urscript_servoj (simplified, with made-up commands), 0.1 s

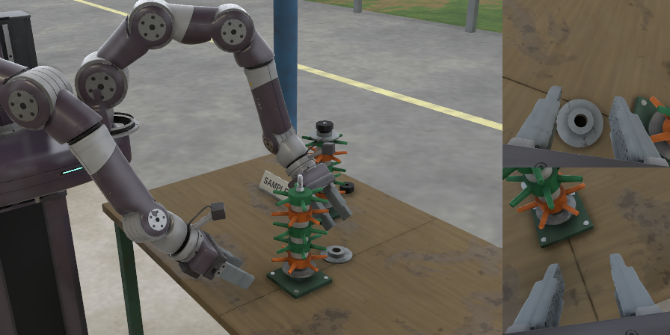R joints -42 52 43 54 115 28 38, 429 278 87, 17 73 -66, 97 -22 0, 50. L joints 63 45 39 81 115 40 18, 390 562 93, 72 15 -68, 21 -98 0, 52. Torso joints 781. Base. Camera 1242 -243 731, -76 52 -40, 57 82 -2
right: servoj([-0.7384, 0.9127, 0.7552, 0.9417, 2.0002, 0.4925, 0.6652])
right: rq_move(119)
left: servoj([1.1081, 0.7842, 0.6848, 1.4128, 2.0112, 0.6925, 0.3151])
left: rq_move(114)
set_torso([0.781])
set_base([0.000, 0.000, 0.0000])

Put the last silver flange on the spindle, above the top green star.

left: servoj([1.0990, 0.8510, 0.7376, 1.3368, 2.1387, 0.7489, 0.2242])
set_base([0.000, 0.000, 0.0001])
